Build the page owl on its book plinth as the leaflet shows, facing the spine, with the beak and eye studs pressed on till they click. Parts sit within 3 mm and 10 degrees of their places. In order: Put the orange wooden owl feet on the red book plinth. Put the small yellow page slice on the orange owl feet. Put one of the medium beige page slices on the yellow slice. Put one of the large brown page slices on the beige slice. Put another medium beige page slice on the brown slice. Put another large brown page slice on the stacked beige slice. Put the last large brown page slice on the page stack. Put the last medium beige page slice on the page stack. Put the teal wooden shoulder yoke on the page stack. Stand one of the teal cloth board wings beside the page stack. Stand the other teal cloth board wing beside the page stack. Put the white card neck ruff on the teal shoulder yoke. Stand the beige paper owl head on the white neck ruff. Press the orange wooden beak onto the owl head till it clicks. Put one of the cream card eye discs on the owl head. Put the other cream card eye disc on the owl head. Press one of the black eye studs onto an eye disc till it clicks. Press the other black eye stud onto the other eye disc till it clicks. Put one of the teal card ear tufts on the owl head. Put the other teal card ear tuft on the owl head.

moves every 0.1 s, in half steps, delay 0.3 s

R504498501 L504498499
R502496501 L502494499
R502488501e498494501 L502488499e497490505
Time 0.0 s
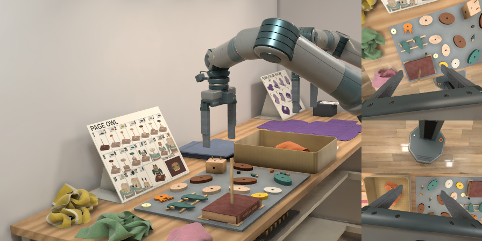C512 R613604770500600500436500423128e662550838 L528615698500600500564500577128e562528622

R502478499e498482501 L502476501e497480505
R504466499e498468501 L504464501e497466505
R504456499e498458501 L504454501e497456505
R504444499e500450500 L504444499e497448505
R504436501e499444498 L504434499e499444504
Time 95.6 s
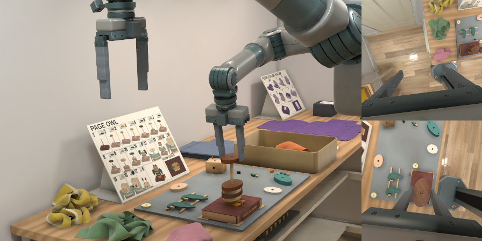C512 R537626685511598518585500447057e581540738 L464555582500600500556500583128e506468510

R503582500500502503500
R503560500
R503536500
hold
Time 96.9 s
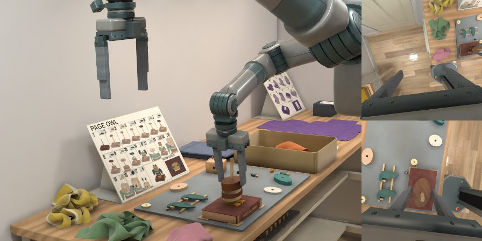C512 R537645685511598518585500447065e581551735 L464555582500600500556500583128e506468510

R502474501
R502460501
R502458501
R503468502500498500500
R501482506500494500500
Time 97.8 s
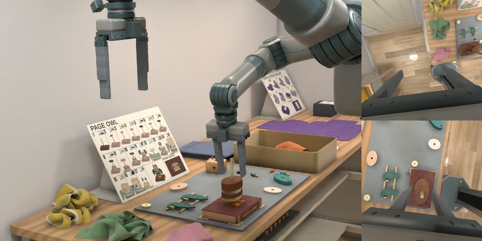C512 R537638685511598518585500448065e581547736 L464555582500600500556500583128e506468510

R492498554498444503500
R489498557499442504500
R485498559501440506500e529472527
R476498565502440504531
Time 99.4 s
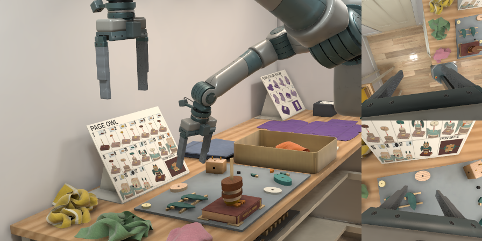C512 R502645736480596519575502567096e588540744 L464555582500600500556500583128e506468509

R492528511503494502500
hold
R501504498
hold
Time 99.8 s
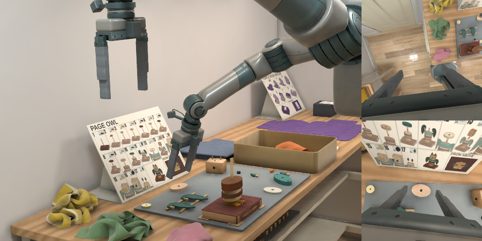C512 R493656746475595519561500579096e584550738 L464555582500600500556500583128e506468509

hold
hold
R503502500
R503508500
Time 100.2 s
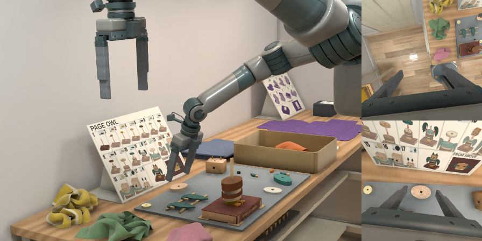C512 R492658746474595520560500580096e584551737 L464555582500600500556500583128e506468509

R503522500
R503534500
R504546498
R503546500e485534471
R504536498
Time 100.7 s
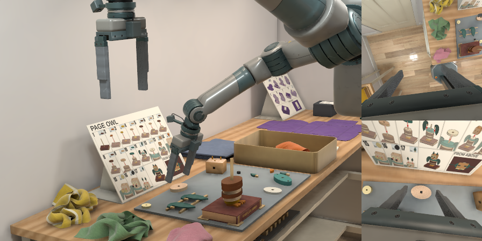C512 R492660746474595520561500580096e583552736 L464555582500600500556500583128e506468509

R503520500
hold
R503502500500500500460
R503498500500500500460
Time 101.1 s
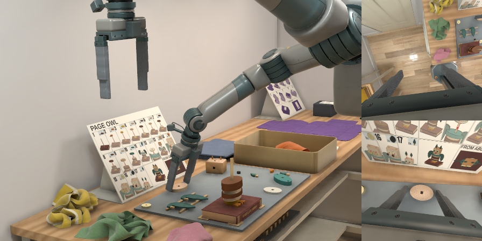C512 R492668746474595519560500580096e582558733 L464555582500600500556500583128e506468509

R503498500500500500460
R503498500500500500490
R503498500500500500490
R504490501500500500490
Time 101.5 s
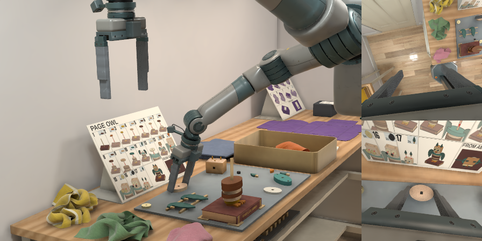C512 R492669746474595519560500580079e581558732 L464555582500600500556500583128e506468509

R504478501
R504456501
R505436496
R511428488
R522430474
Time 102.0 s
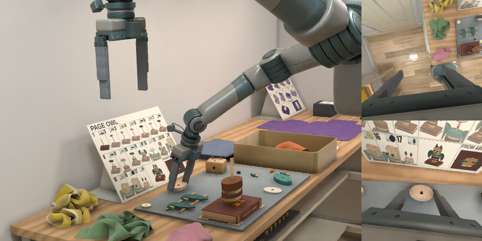C512 R492667746474595520560500580079e582558733 L464555582500600500556500583128e506468509

R539424449500498500500
R555412424500496500500e528428542
R568400404e531420541
R576392394498496499500e530418536
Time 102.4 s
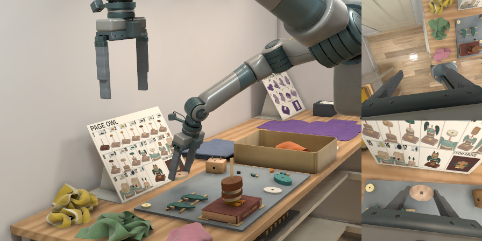C512 R494656744474595520560500580079e584550738 L464555582500600500556500583128e506468509

R581390391498496499500
R582388389498494499500
R582392389
R581398388498494499500
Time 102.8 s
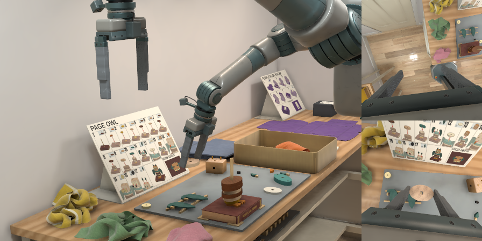C512 R505639728473594520559500581079e591536746 L464555582500600500556500583128e506468509

R581418388
R579442390500494497500
R578468391e472484484
R572488399500496497500e464496478
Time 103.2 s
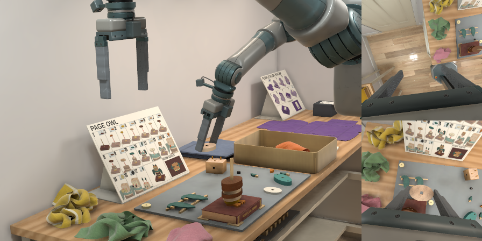C512 R519621708472594518556500583079e595525749 L464555582500600500556500583128e506468509

R559506419498496499500
R545522441
R527532468
R514534485
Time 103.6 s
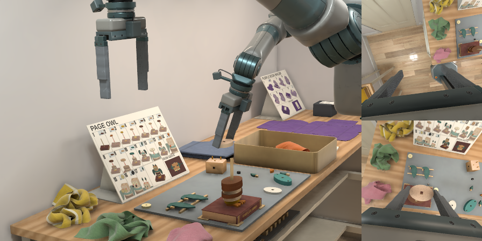C512 R531615690472594518554500584079e591521747 L464555582500600500556500583128e506468510

R505526496
hold
hold
hold
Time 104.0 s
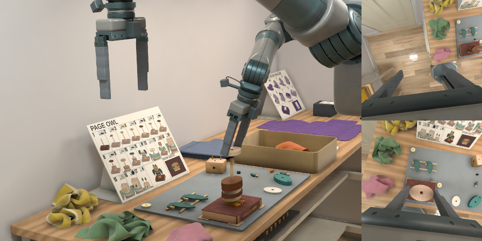C512 R535620685472595517553500585079e588525745 L464555582500600500556500583128e506468510

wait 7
R503500500
R503504500
R503510500
R503512500502500501500
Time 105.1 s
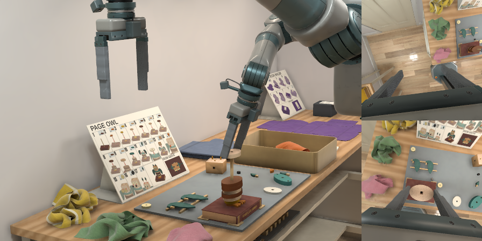C512 R535621684472595517553500585079e587527745 L464555582500600500556500583128e506468510

R502512501
R503512502
R504510501
hold
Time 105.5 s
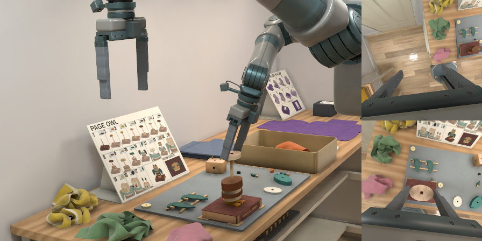C512 R535623684472594517553500585079e587528744 L464555582500600500556500583128e506468510

hold
hold
R503506500
R503518500
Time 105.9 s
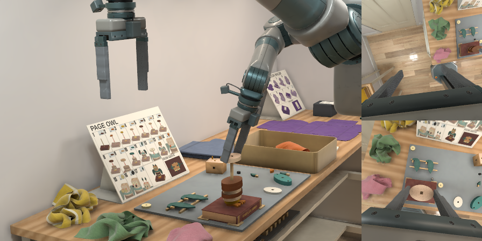C512 R535625684472594518553500585079e587529744 L464555582500600500556500583128e506468510

R502544501
R502564501
R502574501
R504568501
R504550501
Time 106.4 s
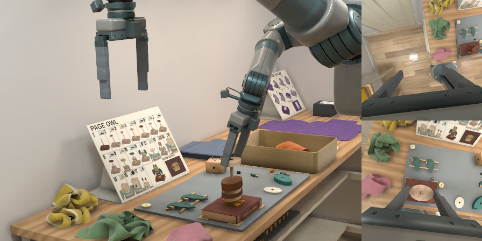C512 R535630684472594518553500585079e587532744 L464555582500600500556500583128e506468510

R503528500
R503512500
hold
hold
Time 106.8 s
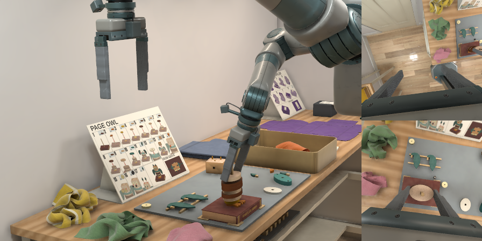C512 R535641685472594518553500585079e587541742 L464555582500600500556500583128e506468510

hold
R503500502500500500510
R503500502500500500508
hold
R503500500
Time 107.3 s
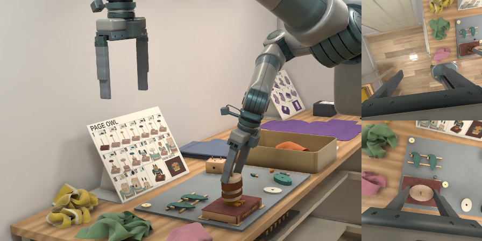C512 R535642684472594518553500585079e587542742 L464555582500600500556500583128e506468510

R503496500
R503490500
R503470500
R502444501
R505420504
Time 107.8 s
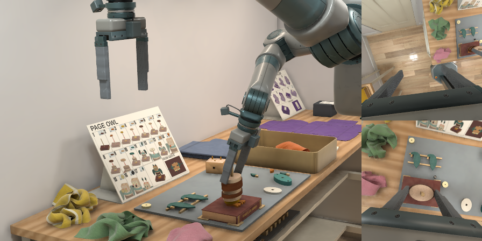C512 R535642684472594518553500585087e587542742 L464555582500600500556500583128e506468510

R508406506498502499500
R518412519497504498500
R529432537495510496500
R547458561491516496500
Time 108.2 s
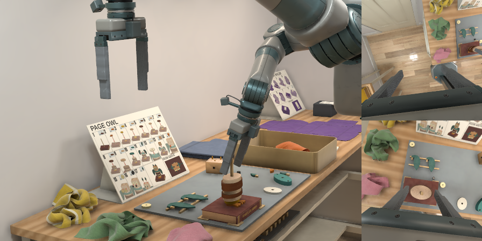C512 R535632685472594518553500585087e587536743 L464555582500600500556500583128e506468510

R561480579489520494500
R571492592486524495500
R576498595488526493500e619484555
R577500597488528493500
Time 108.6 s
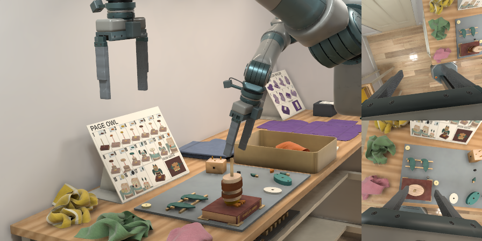C512 R540621692475596516558502581087e594527749 L464555582500600500556500583128e506468510

R574500597489526492500
R574500597489526491481
R576500598489526492500
R577506597490528493500
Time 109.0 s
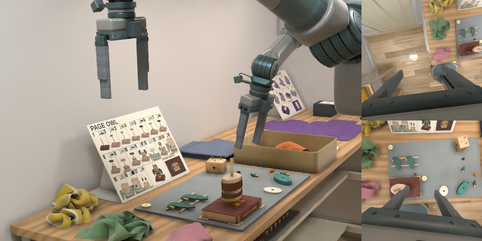C512 R553621708481597512570505571087e615524759 L464555582500600500556500583128e506468510

R577514597490528493500
R574534597492528491500e592506508
R574558597492526491500e579516502
R574582597493526490500e563524500
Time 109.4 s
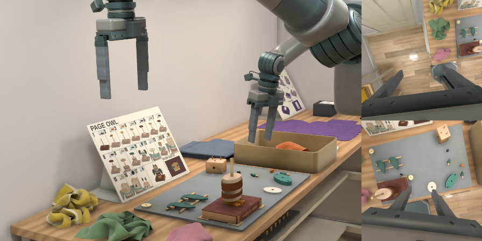C512 R565621725487599508581506558068e637523764 L464555582500600500556500583128e506468509

R576602595493528490500
R572610593493526490500
R569614588494524491500
R558604572495520494500
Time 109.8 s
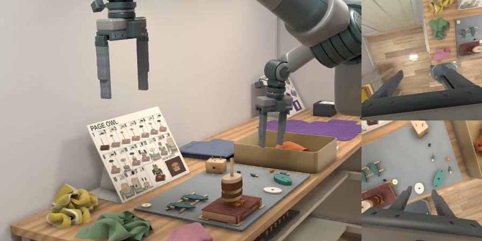C512 R578632742494600504590504544068e652525765 L464555582500600500556500583128e506468510

R542588550498516496500
R525562529
R510536513501504498500
R503516502
